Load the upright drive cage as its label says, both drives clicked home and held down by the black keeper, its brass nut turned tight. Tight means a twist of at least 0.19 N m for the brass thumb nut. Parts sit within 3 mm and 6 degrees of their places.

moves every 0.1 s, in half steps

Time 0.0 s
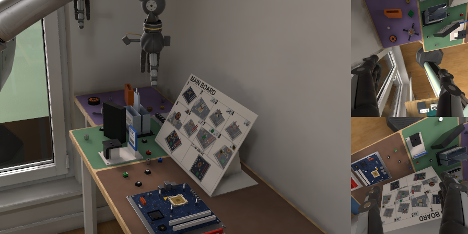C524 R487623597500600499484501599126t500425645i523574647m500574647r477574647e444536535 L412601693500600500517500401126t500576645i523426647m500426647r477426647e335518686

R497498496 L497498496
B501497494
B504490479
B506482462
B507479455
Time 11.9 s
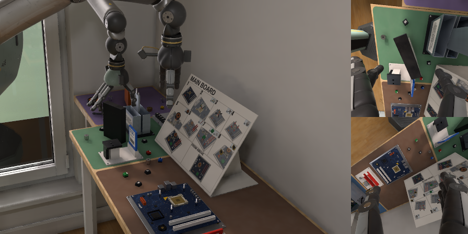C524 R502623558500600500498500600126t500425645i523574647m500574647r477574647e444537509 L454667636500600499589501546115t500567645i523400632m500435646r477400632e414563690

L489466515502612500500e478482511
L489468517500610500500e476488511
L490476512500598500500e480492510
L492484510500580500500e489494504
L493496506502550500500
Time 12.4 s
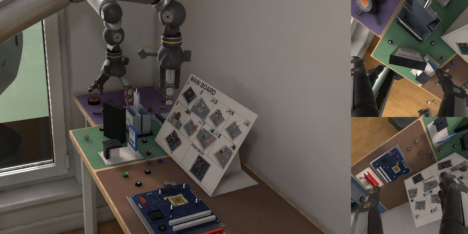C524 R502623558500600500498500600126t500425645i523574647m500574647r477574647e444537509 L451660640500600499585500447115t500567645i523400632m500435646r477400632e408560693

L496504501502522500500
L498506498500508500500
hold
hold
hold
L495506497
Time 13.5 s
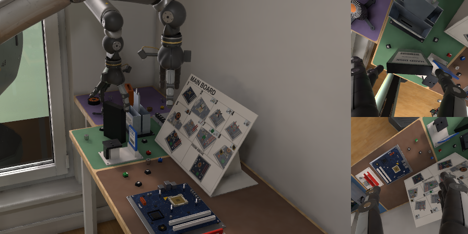C524 R502623558500600500498500600126t500425645i523574647m500574647r477574647e444537509 L450669641500600500579500439115t500567645i523400632m500435646r477400632e409565693

L497520496t500494500m500506500
R497498496 L497512496e504516501
Li500497497m500506500r500497497
Lt500498500m500506500
Lt500498500m500506500
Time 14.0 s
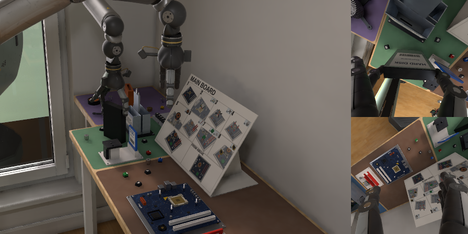C524 R502623558500600500498500600126t500425645i523574647m500574647r477574647e444537509 L450672640500600500579500438102t500561645i523401632m500442646r477401632e410568693

L498498498t500498500m500501500
Lt500497500
hold
Lt500487502i500498498m500524501r500498498
Lt500473501i500501501m500546495r500501501
Lt500461497i500504503m500561485r500504503
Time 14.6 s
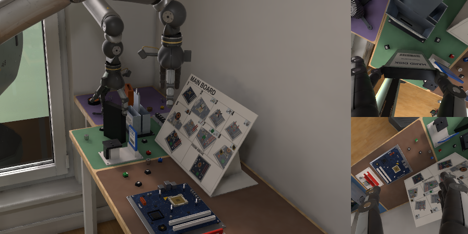C524 R502623558500600500498500600126t500425645i523574647m500574647r477574647e444537509 L450672641500600500579500439096t500558645i523403634m500445647r477402634e410568693

Li500506504r500506504
L500498498t500461496i500506505r500506505
L500488498t500461496i500507504r500507505
L498474498i500507504r500507504
L498448498i500507504r500506504
L498424500500496500500i500507504r500504502
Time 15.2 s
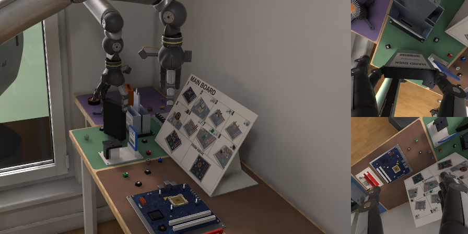C524 R503623558500600500498500600126t500425645i523574647m500574647r477574647e444537509 L450667641500600500579500439095t500557645i523413641m500445647r477413641e408567694

L505394503500480500500i500507504r500505503
L512380510502460500500i500506503r500503502e479448498
L521376520502434500500r500504502e480434490
L528382527500412500500e478426484
L533396532500398502500i500502501r500501500e485430479
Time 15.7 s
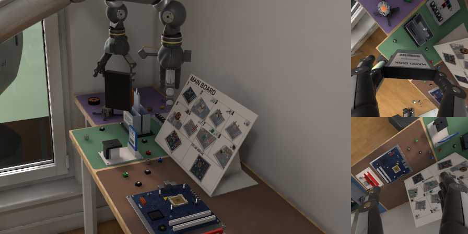C524 R502623558500600500498500600126t500425645i523574647m500574647r477574647e444537509 L454638645501600499598499481094t500557645i523421644m500445647r477418644e401553694

L536406533500392502500r500501500e490432473
L536422533502390500500r500502501e497448476
L536436533502392500500e503458477
L536450533502392500500e509466476
L535462531502392500500e514472477
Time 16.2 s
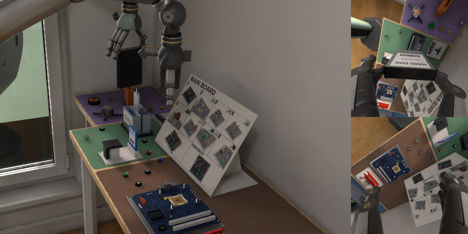C524 R502623558500600500498500600126t500425645i523574647m500574647r477574647e444537509 L465619655500600500567500574095t500558645i523422645m500446647r477420645e399540688

L533478530500392500500e519484482
L533494532500392500500e522496487
L531516530502402500500e525510493
L528538525502414498500e526522499
L522566518500432498500e526534507
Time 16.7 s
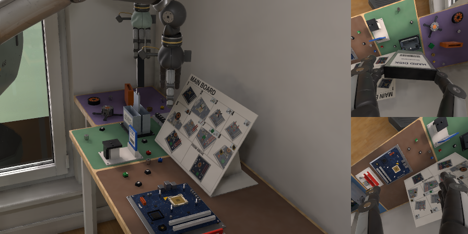C524 R502623558500600500498500600126t500425645i523574647m500574647r477574647e444537509 L474621664500600499479500598095t500558645i523422645m500446647r477421645e404540686

L515586513500448500500
L506586507500470500500
L500574500
L497550496502498498500
L495526495
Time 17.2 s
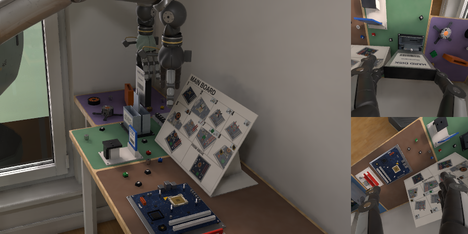C524 R503623558500600500498500600126t500425645i523574647m500574647r477574647e444537509 L477643666499600500454500589095t500558645i523422645m500446647r477421645e409550689

L497508495
hold
L498494498
hold
hold
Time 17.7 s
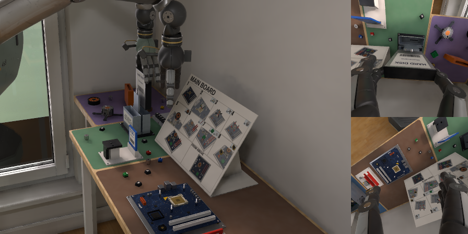C524 R502623558500600500498500600126t500425645i523574647m500574647r477574647e444537509 L477645666500600500455500589095t500558645i523422645m500446647r477421645e409551689

L495498497
L491500498498500500500
L491502498
L491502498
L491502498500500502500
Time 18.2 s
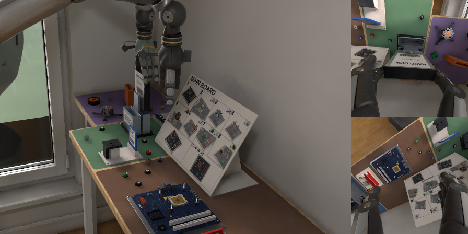C524 R502623558500600500498500600126t500425645i523574647m500574647r477574647e444537509 L476647666500600499455501589095t500558645i523422645m500446647r477421645e408552690

L491502498
L495504497
L498504498
L498504498
L496504499
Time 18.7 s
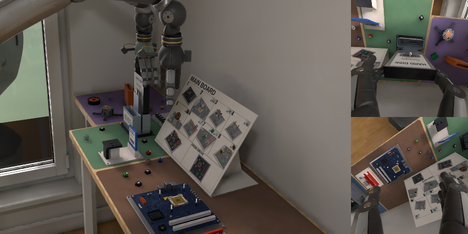C524 R502623558500600500498500600126t500425645i523574647m500574647r477574647e444537509 L475649667499600499455500589095t500558645i523422645m500446647r477421645e409553690

L495504497
L497504496
hold
hold
hold
hold
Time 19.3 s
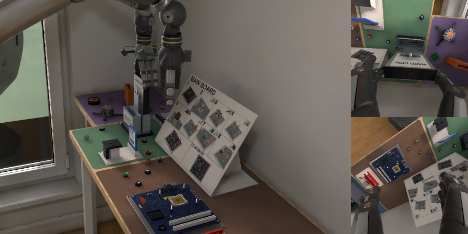C524 R502623558500600500498500600126t500425645i523574647m500574647r477574647e444537509 L475651667499600499455500589095t500558645i523422645m500446647r477421645e409554690

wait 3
L495502497
L495514497e507518503
L497528496e511530504
L498538498
L498542498
